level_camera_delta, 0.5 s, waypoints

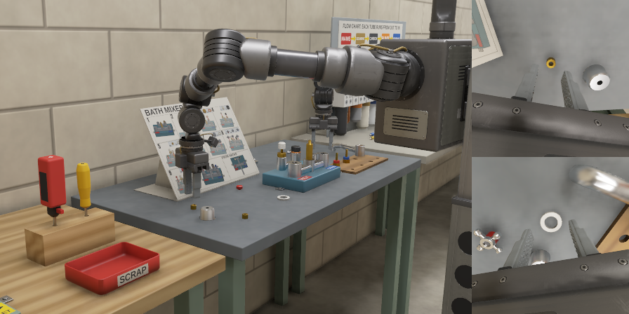R 353 438 2152, 0 100 1, 100 0 -10, 56. L -121 432 1464, 0 100 1, 56 0 -83, 37. Base. Camera 1304, 0 22 98, 100 -1 0

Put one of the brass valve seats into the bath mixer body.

R500500500 L502533501 B500500500
